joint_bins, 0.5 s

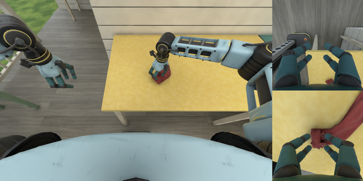R joints 88 35 -101 95 -96 80 -62, 491 -134 851, 3 -5 -100, 55 -84 6, 35, tips 19 -26 131, 19 26 131, -19 26 131, -19 -25 131. L joints 111 83 -103 129 -83 94 46, 362 308 970, 0 0 -100, 100 0 0, 32, tips 18 25 131, 19 -24 131, -19 -24 131, -19 24 131. Torso joints 661. Base. Head 0 62. Camera 118 1 1342, 47 0 -88, 0 -100 0

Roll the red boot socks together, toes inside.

127 127 129 129 129 127 130 81 128 128 128 128 128 128 128 128 128 128 128 128 128 128 128 128 128 128 128 75 128 128 128 128 128 128 128 128 128 128 128 128 128 128 128 128 128 128
